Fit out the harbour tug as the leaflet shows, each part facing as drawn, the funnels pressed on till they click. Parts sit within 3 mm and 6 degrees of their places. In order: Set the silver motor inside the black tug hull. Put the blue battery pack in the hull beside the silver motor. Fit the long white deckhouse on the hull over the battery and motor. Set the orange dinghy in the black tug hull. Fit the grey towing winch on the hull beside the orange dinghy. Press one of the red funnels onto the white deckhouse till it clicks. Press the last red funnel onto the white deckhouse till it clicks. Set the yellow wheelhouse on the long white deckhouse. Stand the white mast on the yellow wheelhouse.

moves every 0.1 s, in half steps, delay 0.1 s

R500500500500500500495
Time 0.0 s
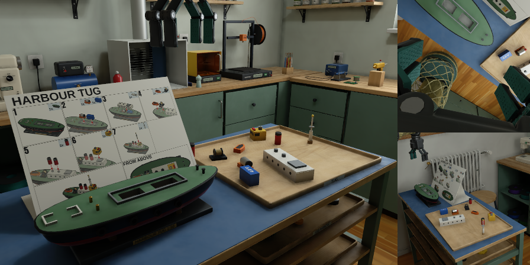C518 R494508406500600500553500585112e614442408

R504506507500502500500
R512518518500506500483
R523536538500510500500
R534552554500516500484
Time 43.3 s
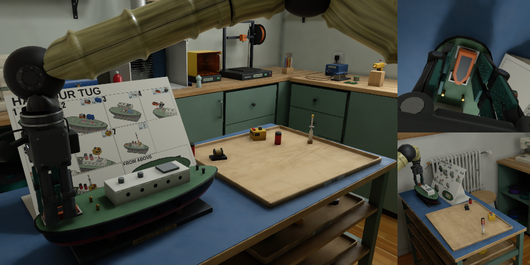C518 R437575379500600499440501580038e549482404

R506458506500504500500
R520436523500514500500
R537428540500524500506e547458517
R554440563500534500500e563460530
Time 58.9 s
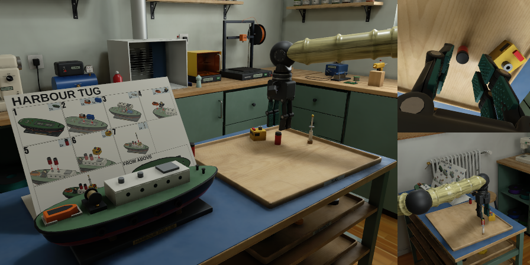C518 R570581522501600500441500581041e666506450

hold
hold
hold
R501504502
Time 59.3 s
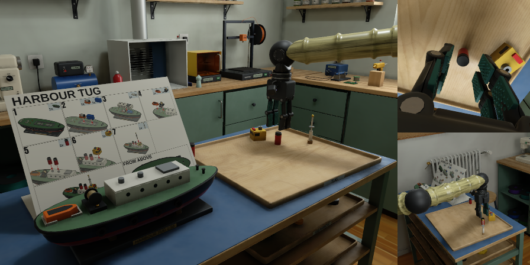C518 R569580521501600500441500580041e666506450

R504516502
R505528504499500503500
R505540504
R505544504
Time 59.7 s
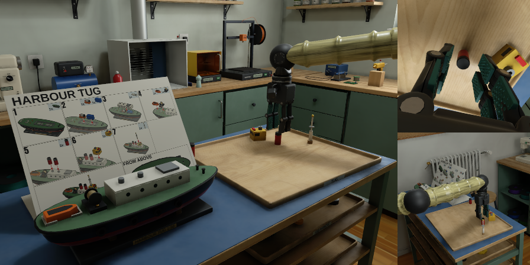C518 R570584521500600500441500581041e666508451

R505538504
R503526501
R501512497
hold
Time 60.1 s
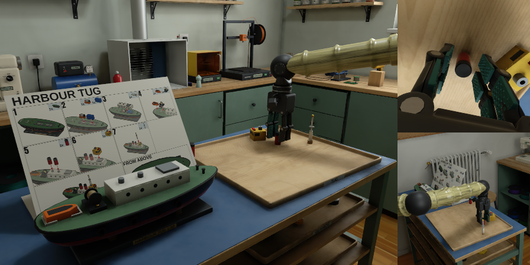C518 R571591522499600499441500580041e666510451

hold
R496494493500500500460
hold
hold
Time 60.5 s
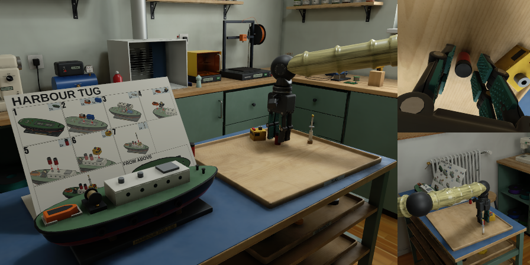C518 R571592522499600499441500581027e666510451

hold
hold
hold
hold
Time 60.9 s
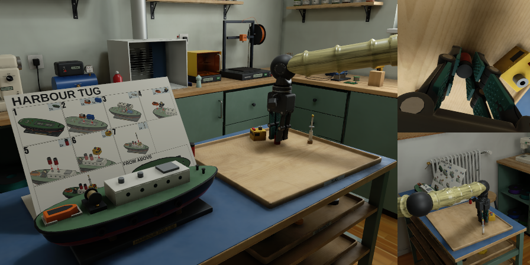C518 R570591521499600499441500580019e666509451

hold
hold
hold
hold
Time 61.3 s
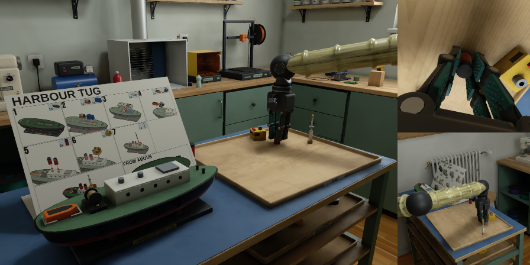C518 R570591521499600499441500580019e666509451

hold
R503504505
R506506508
R506506506
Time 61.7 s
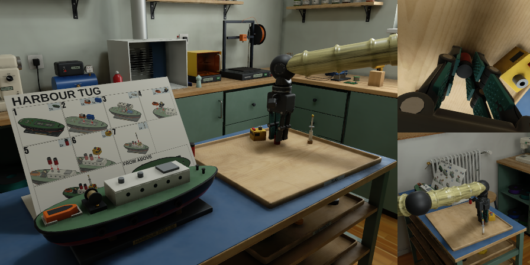C518 R571591522499600499441500581019e666510451

hold
hold
R500502500
hold
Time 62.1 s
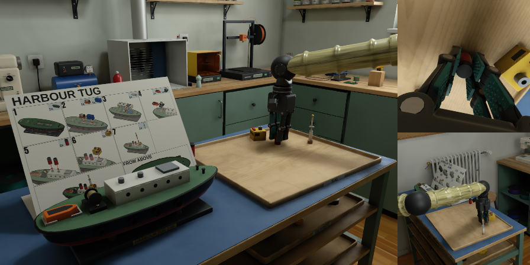C518 R571592522499600499441500580019e666510451

R499486498502500499500e503504501
R494468492
R474454469501500497500
R451446441
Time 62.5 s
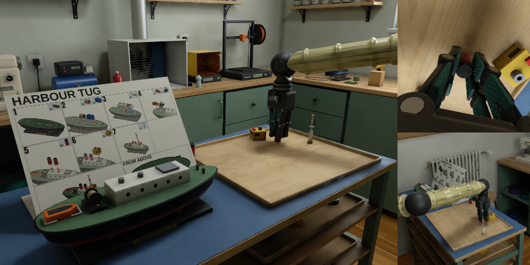C518 R570588521500600500441500581019e666511451

R433452422
R427458412e476472497
R423464407e470476498
R422470408e467476498
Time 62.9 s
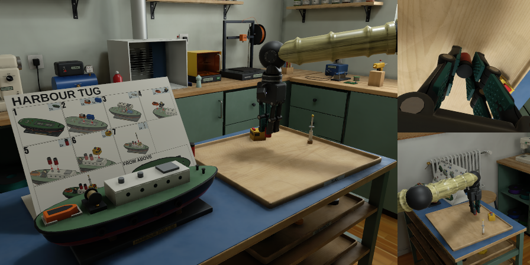C518 R557579506501600500441500581019e662503450

R424476411500500500500e463476498
R426478415e462476497
R429478415e459476496
R431482419e458476494
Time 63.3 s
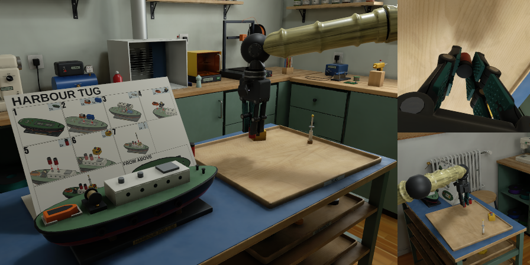C518 R540573487501600501441500581020e652494449

R432482423e455476494
R435484428e448474491
R436484430e446470488
R429478420e441468484
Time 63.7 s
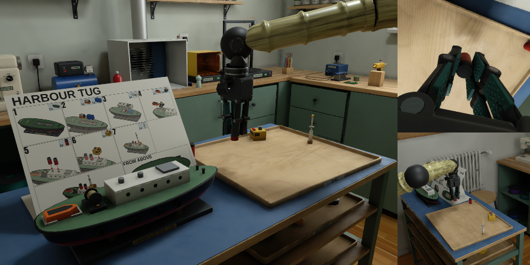C518 R525569470501600501441500581019e641488447

R427474412e437466482
R427474412e436468480
R430476417e435470478
R431480421e433472475
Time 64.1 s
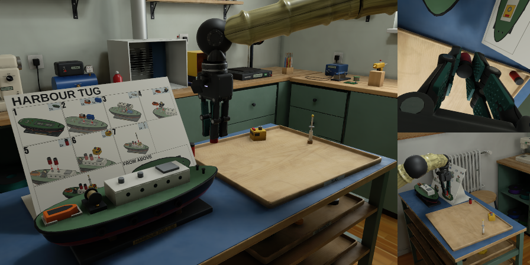C518 R509563451501600501441500581019e627480443

R429480420e432474473
R428476414e430474470
R429474415e428474468
R430476417e430478467
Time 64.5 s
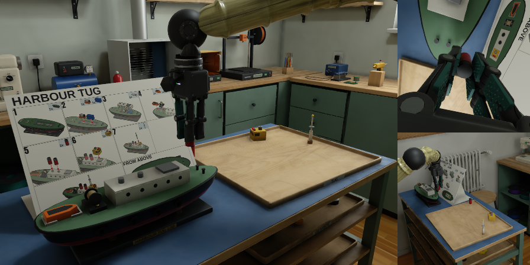C518 R493559434501600501441500581019e612474437

R429478420e428480464
R428478418e427482460
R429480415e426484458
R430486417e428488457
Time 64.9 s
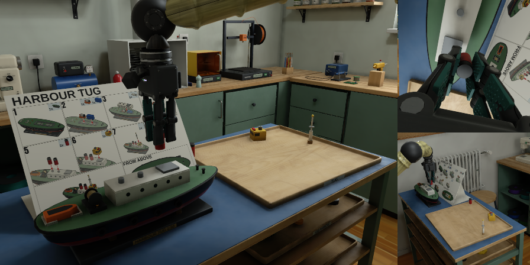C518 R477554416501600500441500581019e595469428

R433498422e429494458
R438510426e431502462
R454524446
R474534469499500503500
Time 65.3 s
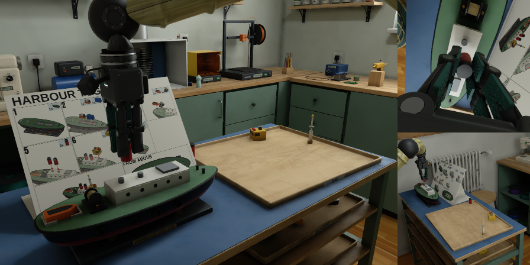C518 R463554399501600501441500581019e579468419

R491530489
R500520500
R500510500
R502506499
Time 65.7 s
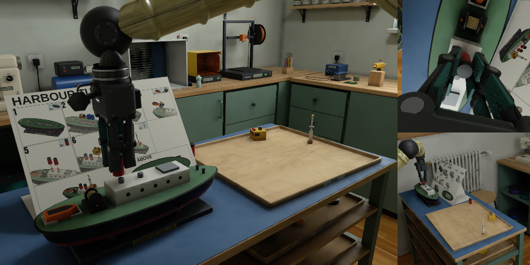C518 R461560397500600500441500581019e575469418

R500504500
R500502500
hold
hold
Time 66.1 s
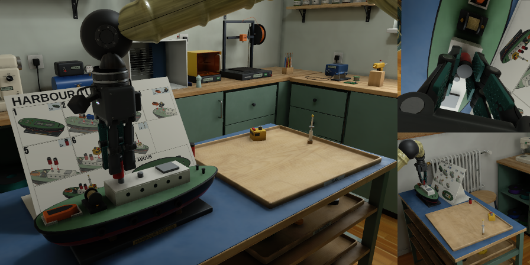C518 R461561397500600500441500581019e575470418

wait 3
R500498500
hold
R500498500
hold
hold
R501500497502500499500
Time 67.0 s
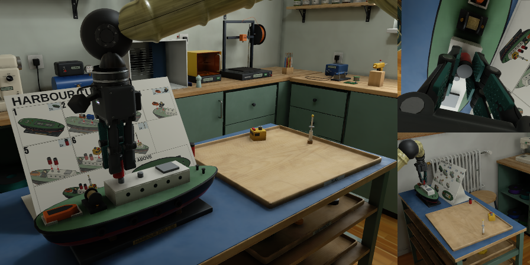C518 R461561397500600500441500581019e575470418

R501502497504500495500
R502504499504500492500
R501508497503500493500
R501508497
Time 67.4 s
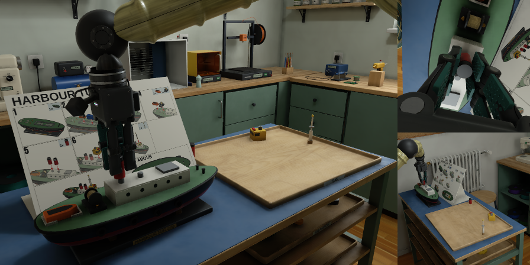C518 R461561397503600502441500581019e573469416

R502508499
R502510499
R500514500
R500520500
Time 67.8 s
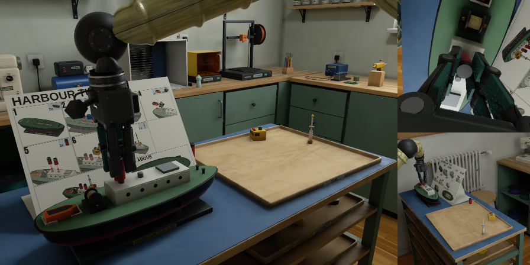C518 R461562397504600503441500581019e572469416

R500524500e497514509
R501528502
R504530502
R499502503500500500500
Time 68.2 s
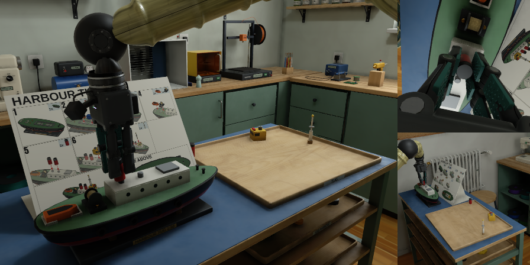C518 R461562396503600503441499581019e572470416

R502500503501500497500
hold
hold
hold
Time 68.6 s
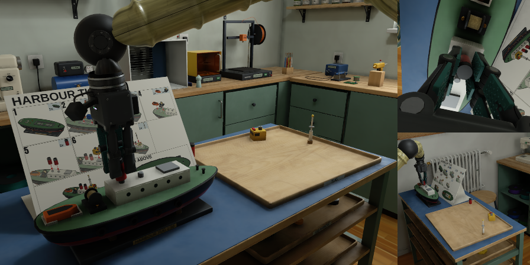C518 R461563397504600503441500581019e572470416

hold
R503498501
R506500501
R506502501
R504502502499498498500
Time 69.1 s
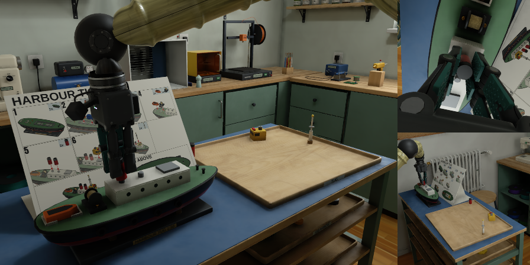C518 R461563397503600503441499581019e572469416

R502502503
R498502501
hold
R501502497
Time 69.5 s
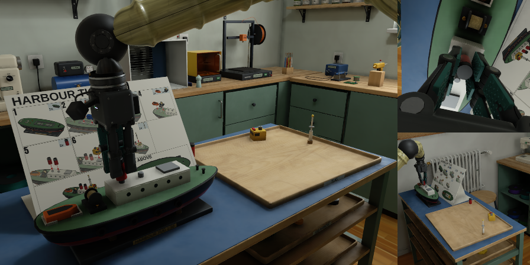C518 R461563397504600502440500580019e572470416

R502500496
R505500497
hold
R503500501
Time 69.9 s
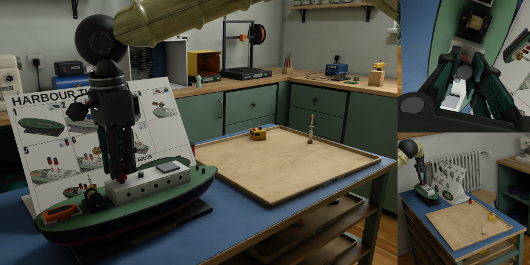C518 R461563397504600503440500580019e572470416

R501502502
R501506502
R503510501
R503512501
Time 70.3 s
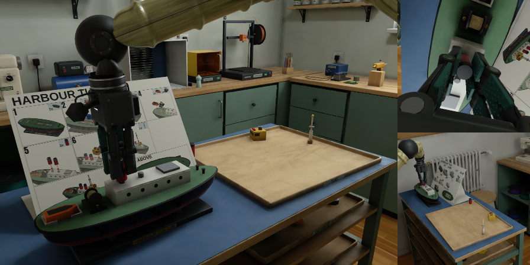C518 R461563397504600503440500580019e572470416

R503512501
R502512499
R502516499
R502520499
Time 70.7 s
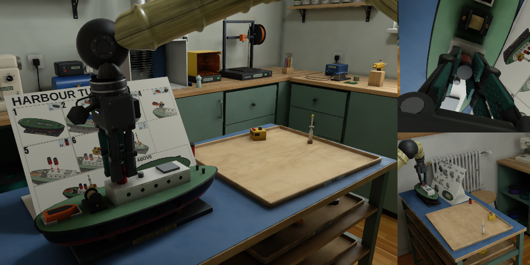C518 R462565397503600503440500580019e572470416

R502524499
R502528499
R498502501500500500500
R500498500499500498500
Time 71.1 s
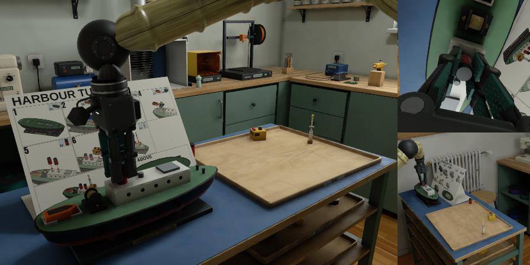C518 R462565397503600503440499580019e572470416

hold
hold
hold
hold
R502498499502500499516
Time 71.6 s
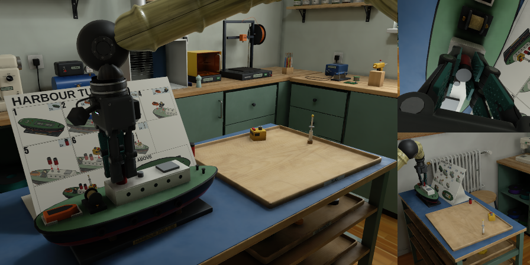C518 R461565397503600503440500580018e572470416

hold
hold
R500500500499500498500
hold
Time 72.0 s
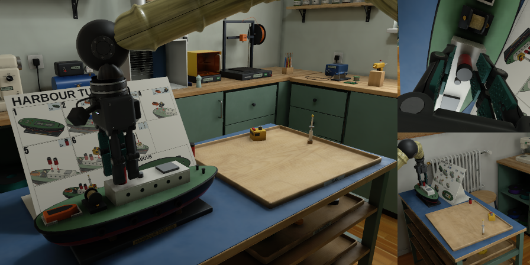C518 R462565397503600503440499580034e572470416

hold
hold
R499480498
R502460503
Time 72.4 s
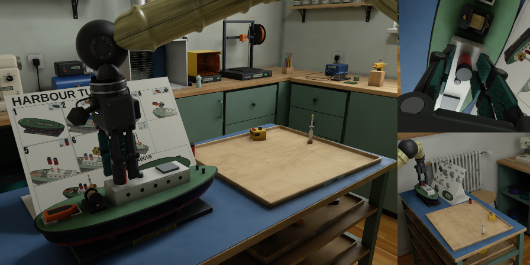C518 R462565397504600503440500580034e572470416

R521448527500498500500
R541448557500496500500e555490528
R553460580500494500500e567498542
R557474589500492500506e570504544
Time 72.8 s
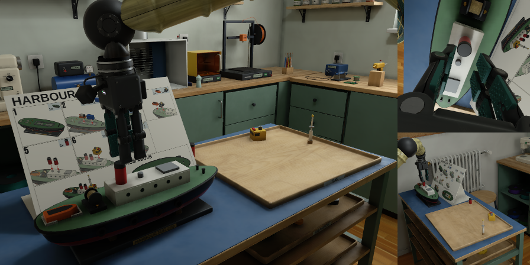C518 R466555403504600503439500579034e579467418

R557484589500492500500e569508543
R560486590500494500500e570510540
R561488591500494500500e570512540
R559490593498492501500e568516537
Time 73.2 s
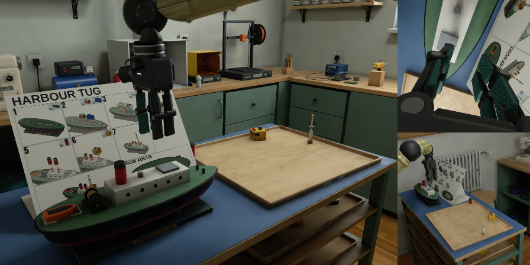C518 R479551422503600503435500576040e595468427

R557490592498492501500e565518533
R555488593500494500500e559520530
R550486596500494500500e553522529
R546488597498492501500
